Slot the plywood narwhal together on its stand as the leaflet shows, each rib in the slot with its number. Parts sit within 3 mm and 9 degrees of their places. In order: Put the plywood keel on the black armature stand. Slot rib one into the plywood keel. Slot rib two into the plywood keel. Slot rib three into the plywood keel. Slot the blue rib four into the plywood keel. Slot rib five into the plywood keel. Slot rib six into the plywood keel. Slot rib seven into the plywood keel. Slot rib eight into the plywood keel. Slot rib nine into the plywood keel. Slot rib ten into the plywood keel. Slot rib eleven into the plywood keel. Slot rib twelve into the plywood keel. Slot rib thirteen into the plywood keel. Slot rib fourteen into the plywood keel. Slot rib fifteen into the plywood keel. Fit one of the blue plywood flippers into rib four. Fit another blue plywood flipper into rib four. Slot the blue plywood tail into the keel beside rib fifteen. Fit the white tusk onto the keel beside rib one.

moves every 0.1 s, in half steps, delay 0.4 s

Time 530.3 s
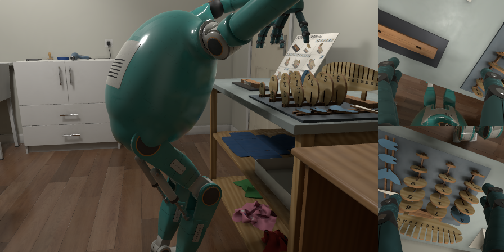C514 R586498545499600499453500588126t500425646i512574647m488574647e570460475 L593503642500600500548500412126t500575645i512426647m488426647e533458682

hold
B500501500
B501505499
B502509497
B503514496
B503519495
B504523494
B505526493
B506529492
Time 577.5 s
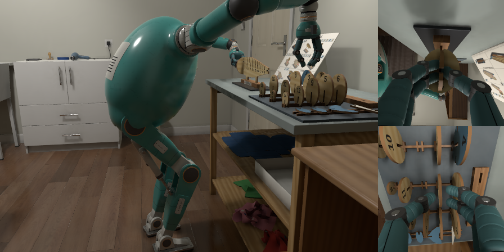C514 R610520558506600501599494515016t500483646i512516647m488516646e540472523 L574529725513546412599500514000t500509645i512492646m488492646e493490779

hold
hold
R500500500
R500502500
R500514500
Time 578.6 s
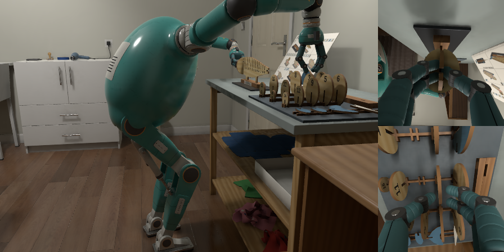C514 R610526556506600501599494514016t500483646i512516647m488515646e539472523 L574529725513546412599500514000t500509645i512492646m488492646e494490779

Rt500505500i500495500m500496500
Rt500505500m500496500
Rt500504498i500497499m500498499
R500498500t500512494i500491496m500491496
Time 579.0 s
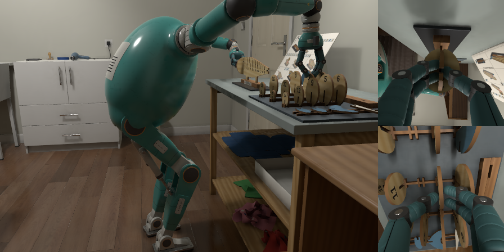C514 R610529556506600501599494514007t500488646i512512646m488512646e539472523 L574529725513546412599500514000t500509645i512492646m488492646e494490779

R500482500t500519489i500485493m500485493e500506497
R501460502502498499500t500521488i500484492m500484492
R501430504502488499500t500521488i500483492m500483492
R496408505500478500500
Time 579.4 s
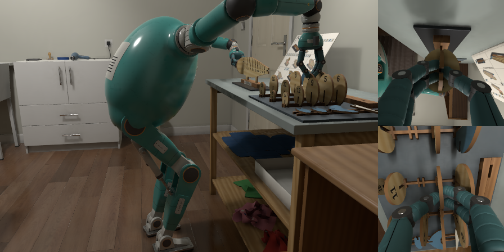C514 R610529556506600501599494514003t500490646i512510647m488511647e539472523 L574529725513546412599500514000t500509645i512492646m488492646e493490779

R498394507498474501500
R497394512498472501500
R492406533500468500500
R487420557500466500500
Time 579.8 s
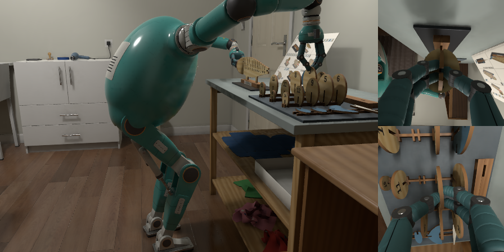C514 R610518556507600502598493520000t500492645i512509646m488509646e540472523 L574529725513546412599500514000t500509645i512492646m488492646e494490779

R481450583498468501500
R477480601498470501500
R475496608500472500500
R476498606500472500500
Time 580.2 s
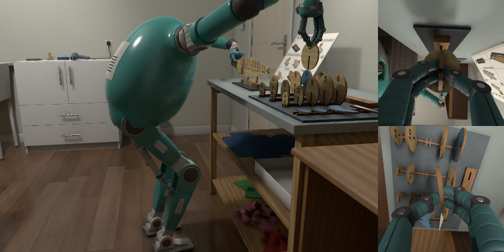C514 R609496561506600503591493542000t500492645i512509646m488509646e548470527 L574529725513546412599500514000t500509645i512492646m488492646e494490779

R476496609500472500500e542486541
R476498609501472502500e541482547
R475496608503474500500
R476498606500474500500
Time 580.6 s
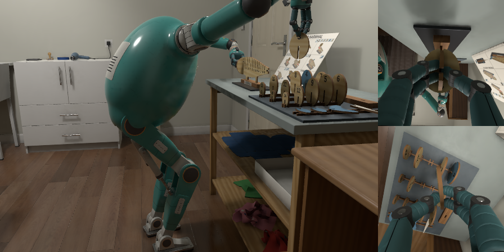C514 R604491583505600504579493561000t500492645i512509646m488509646e557469534 L574529725513546412599500514000t500509645i512492646m488492646e494490779

R476498606500472500500
R475498608501472502500
R475496608503472500500
R476496609502472499500e536482583
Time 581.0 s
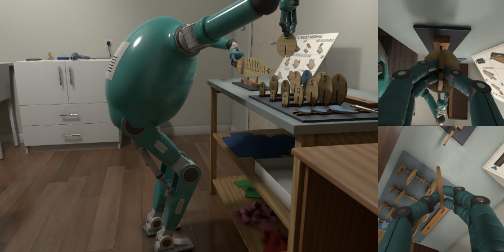C514 R599491603504600505567494574000t500492645i512509646m488509646e564466542 L574529725513546412599500514000t500509645i512492646m488492646e494490779

R476498606500472500500e531482586
R476498606500472500500e522476588
R476498606500472500500e513472589
R475496608502474499500e510478595
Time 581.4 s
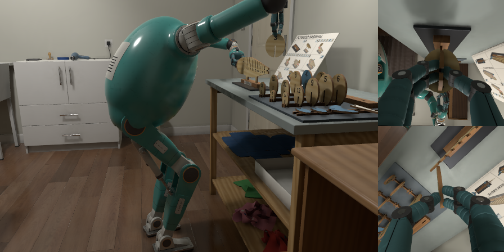C514 R594490627503600505550494587000t500492645i512509646m488509646e574463558 L574529725513546412599500514000t500509645i512492646m488492646e494490779

R475496608502474499500e507488599
R476496606501472502500e501492600
R476498606501472502500e495494602
R475498608502472499500e488496603
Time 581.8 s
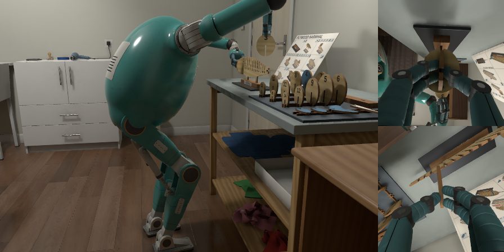C514 R588490653502600505528494596000t500492645i512509646m488509646e580457583 L574529725513546412599500514000t500509645i512492646m488492646e494490779

R475496608502472499500t500519489i500482491e479496604
R475498605502474499500e472498604
R477504598502476499500e468502595
R481510586502480499500e467504584
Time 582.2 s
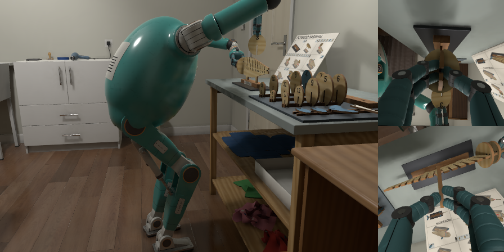C514 R584489673500600506511494599000t500492645i512509646m488509646e580456600 L574529725513546412599500514000t500509645i512492646m488492646e494490779

R486514559
R492514536
R498508514500500500500
R500504503
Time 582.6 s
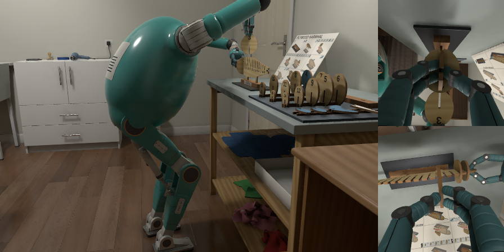C514 R578489699499600506489494599000t500492645i512509646m488509646e572456627 L574529725513546412599500514000t500509645i512492646m488492646e494490779

R500500500502500499500
R500500500
hold
R502500499
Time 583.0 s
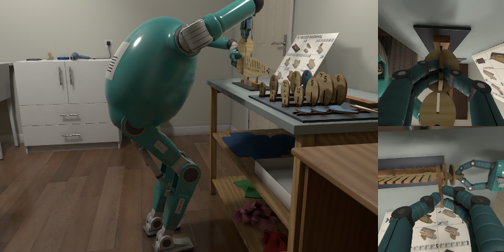C514 R576492705499600506486494599000t500492645i512509646m488509646e570457631 L574529725513546412599500514000t500509645i512492646m488492646e494490779

R503500498501502502500
R504500495502504503500
R504508495501504502500
R500518497
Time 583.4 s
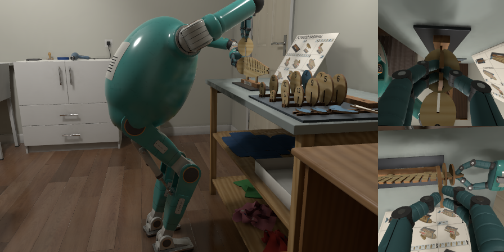C514 R576492705500600506486494599000t500492645i512509646m488509646e570457631 L574529725513546412599500514000t500509645i512492646m488492646e493490779

R500532500
R500544500
R502550499
R502548499
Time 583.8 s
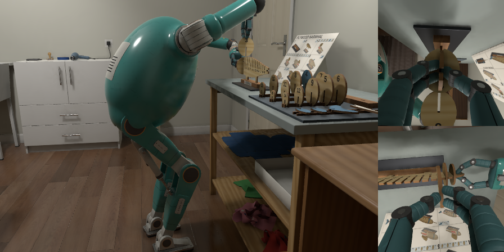C514 R577492705499600507488492599000t500492645i512509646m488509646e571458630 L574529725513546412599500514000t500509645i512492646m488492646e493490779

R500542500
R500536500e508512494
R502530499
R502526499t500518491
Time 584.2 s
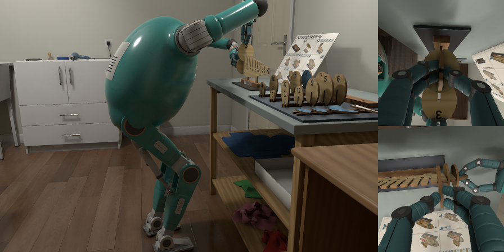C514 R577500704499600507488492599000t500492644i512509646m488509646e574462628 L574529725513546412599500514000t500509645i512492646m488492646e493490779

R500518500
hold
hold
hold
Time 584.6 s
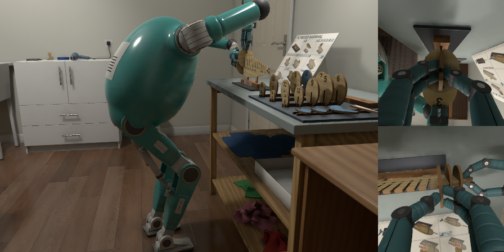C514 R577507704499600507488492599000t500492644i512509646m488509646e576465627 L574529725513546412599500514000t500509645i512492646m488492646e494490779

Rt500510496i500491496m500491497
Rt500500499i500499500m500499500
Rt500499500i500501500m500501500
Rt500498500i500502500m500502500
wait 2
R501492502504500499500t500495500i500505500m500505500
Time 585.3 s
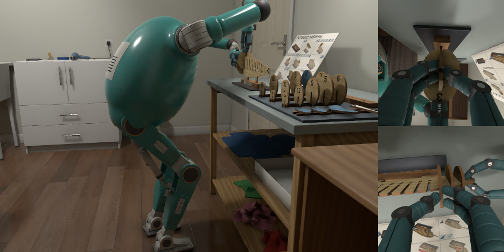C514 R577510704499600507488492599002t500491645i512510647m488510646e577466627 L574529725513546412599500514000t500509645i512492646m488492646e494490779

R500476503510498500500t500494500i500504500
R499472508513496501500i500504500m500503500
R497482520511496502500m500501500
R495498521
R497506512
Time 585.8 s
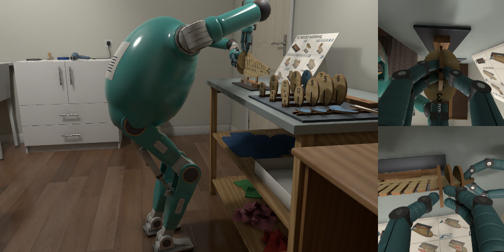C514 R577508705499599511488489599011t500486645i512514647m488515646e577465625 L574529725513546412599500514000t500509645i512492646m488492646e494490779

R500514503
R500524500
R501534502t500499501
R501542502t500498501
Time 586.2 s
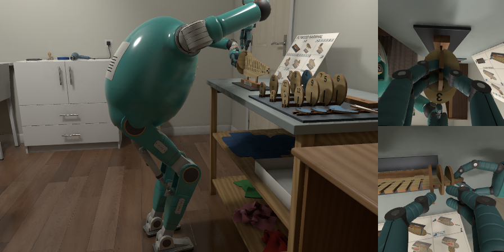C514 R576506708498599515486484598015t500484645i512516647m488516646e577466626 L574529725513546412599500514000t500509645i512492646m488492646e494490779

R500542500e508516494
R500534497e507510492
R500522497t500497501
Rt500496502
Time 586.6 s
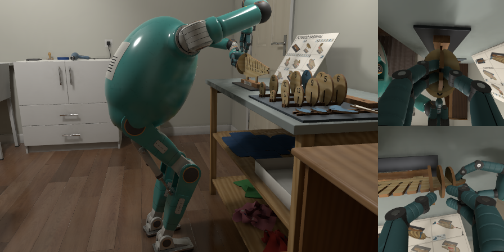C514 R576511708498599515486484598014t500484645i512516647m488516646e578468626 L574529725513546412599500514000t500509645i512492646m488492646e494490779

Rt500494503
Rt500493504
Rt500492504
R502506499500504500500t500491504
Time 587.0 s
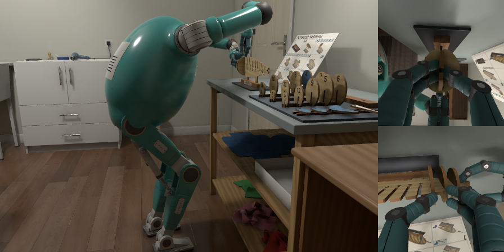C514 R576515708498599516486484598012t500487643i512516647m488516646e579469625 L574529725513546412599500514000t500509645i512492646m488492646e494490779

R504488495500510500500t500491504
R510478473498520501500t500491504
R519474441500530503500t500499500
R528484416500536503500t500503498
R533498402498536501500t500505498e522490407
R535506398498536501500e517494401
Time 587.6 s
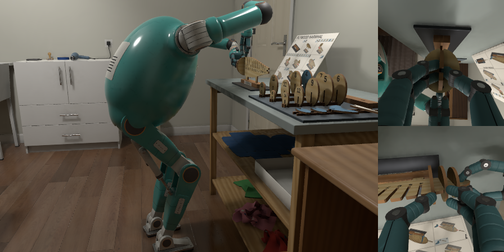C514 R577514707499599515489485598017t500481646i512516647m488516646e579469625 L574529725513546412599500514000t500509645i512492646m488492646e494490779

R536508397497536502500e510496399
R536508397497536502500
R535508395497538502500
R533508396497538502500
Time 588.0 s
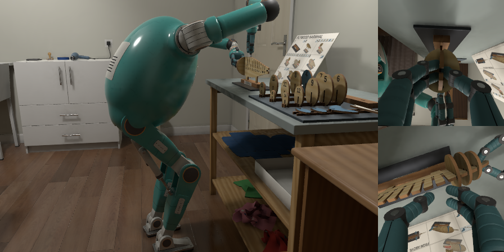C514 R582511691501599515514485598018t500481646i512516647m488516646e583466609 L574529725513546412599500514000t500509645i512492646m488492646e493490779

R535508398497536502500
R536508397497536502500e480500411
R536508397497536502500
R535506398498536501500
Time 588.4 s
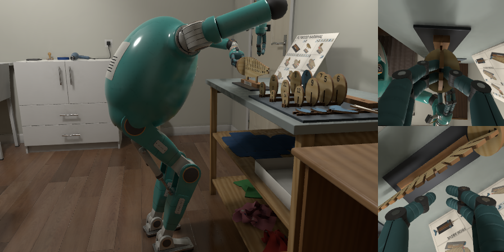C514 R590512668504599513541487590016t500483646i512516647m488516646e584467587 L574529725513546412599500514000t500509645i512492646m488492646e493490779

R535508398498536501500
R536508397497536502500
R535508398497536502500
R535508398497536502500
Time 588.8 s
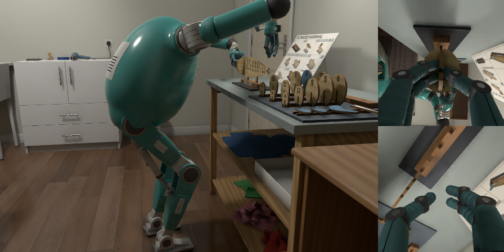C514 R597514646506599510564489576016t500483646i512516647m488516646e580467568 L574529725513546412599500514000t500509645i512492646m488492646e493490779

R536508397498536501500e459502443
R536508397497536500500e458500449
R535506398496536501500
R533508402497536502500
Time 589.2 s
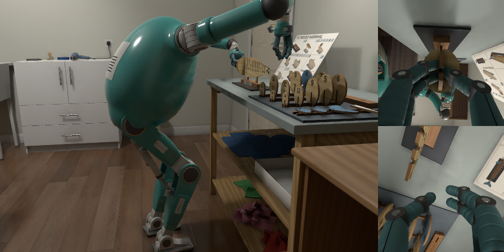C514 R606516621507600507584491553016t500483646i512516647m488516646e570470548 L574529725513546412599500514000t500509645i512492646m488492646e494490779

R532510408498534501500
R525514430498524501500
R515518459
R507516482499502498500
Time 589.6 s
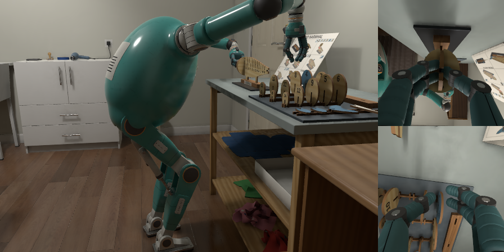C514 R612517601507600503595492532016t500483646i512516647m488516646e564471540 L574529725513546412599500514000t500509645i512492646m488492646e493490779

R502508493
hold
hold
hold
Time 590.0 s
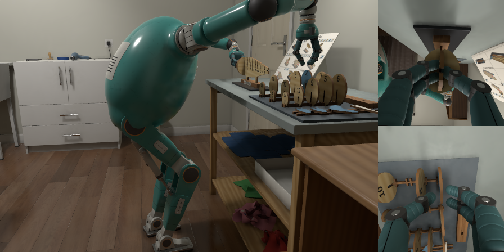C514 R618520585506600502599494515016t500483646i512516647m488516646e559472535 L574529725513546412599500514000t500509645i512492646m488492646e493490779

hold
R500500503
hold
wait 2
R502514499
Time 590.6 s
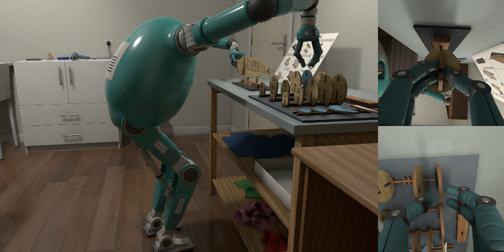C514 R618521585507600501599493515016t500483646i512516647m488516646e558472534 L574529725513546412599500514000t500509645i512492646m488492646e494490779

R502528496498502501500t500503500i500497500m500498500
R502528496t500504498i500498499m500498499
R500522500t500504500i500497500m500497500
R500514500t500505500i500495500m500496500
R500508500
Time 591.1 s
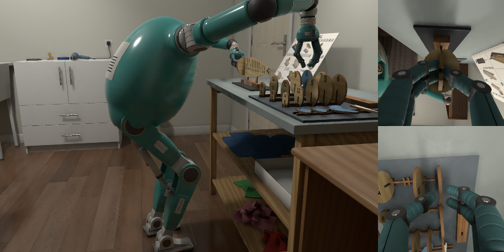C514 R618522585507600501599493515016t500483646i512516647m488516646e559473534 L574529725513546412599500514000t500509645i512492646m488492646e494490779

Rt500505500i500495500m500496500
Rt500505500i500495500m500495500
Rt500500499i500499500
Rt500508496i500494497m500495497
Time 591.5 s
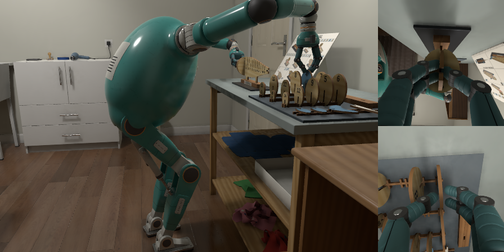C514 R618527584506600500599494514009t500487645i512513646m488513646e559473534 L574529725513546412599500514000t500509645i512492646m488492646e494490779

R500498500t500516491i500488494m500489494
R500484500500498500500t500523487i500483491m500485492
R498462501500496500500t500521488i500484492
R500434503500486500500t500520489
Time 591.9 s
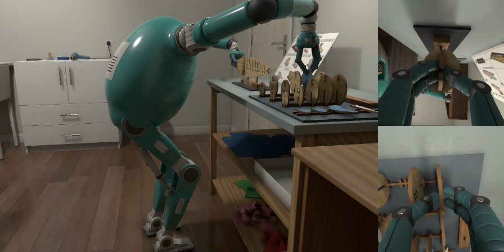C514 R618528584507600500599493514003t500490646i512510647m488510647e559473534 L574529725513546412599500514000t500509645i512492646m488492646e494490779

R498410504500476500500
R496398505500470500500
R496398508500468500500e514474522
R494406522500466500500
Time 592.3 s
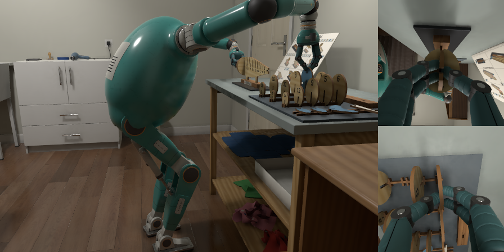C514 R618522584506600501598494516000t500492644i512509646m488509646e559472535 L574529725513546412599500514000t500509645i512492646m488492646e493490779

R487418539500464500500
R477446564498464501500
R470470584498466501500
R464488596500466500500
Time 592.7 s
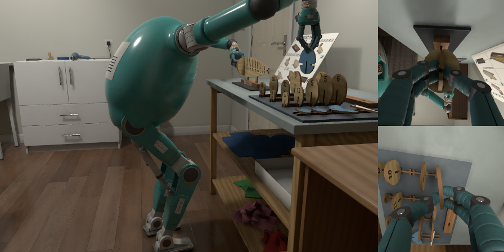C514 R618500586506600503592493538000t500492644i512509646m488509646e562468539 L574529725513546412599500514000t500509645i512492646m488492646e494490779

R463496599500468500500e525484544
R464498600500468500500
R465496602500468500500
R463498602500468500500
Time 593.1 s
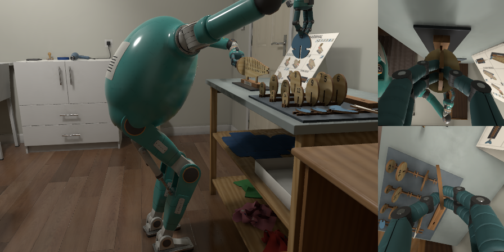C514 R612490601505600504579494561000t500492644i512509646m488509646e568465548 L574529725513546412599500514000t500509645i512492646m488492646e494490779

R464498600500468500500
R464496600503468500500e523486570
R464496600503468500500e519484573
R463496599500468500500e516486580 Li500515493m500517491
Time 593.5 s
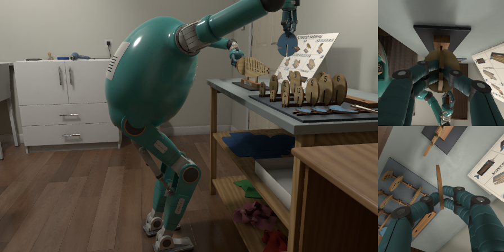C514 R605489620504600504564494577000t500492644i512508646m488509646e573462557 L574529725513546412599500514000t500509645i512492646m488492646e494490779

R463498599500468500500e514490584
R464498600500468500500e509490587
R464498600500468500500e504492591
R463496602502466499500e498494593
